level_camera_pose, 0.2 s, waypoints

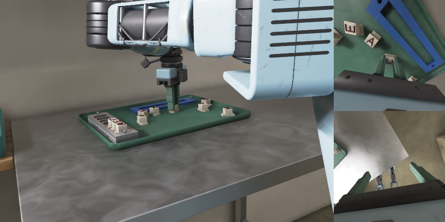R 508 -5 810, 0 100 0, 100 0 7, 110. L 8 238 945, 0 100 0, 48 0 88, 21. Base. Camera 263, -1 26 97, 100 5 0
R627499452500600500600500507110 L502560486500600500548500588021 B500500500

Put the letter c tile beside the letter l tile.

L502557486500600500549500587000
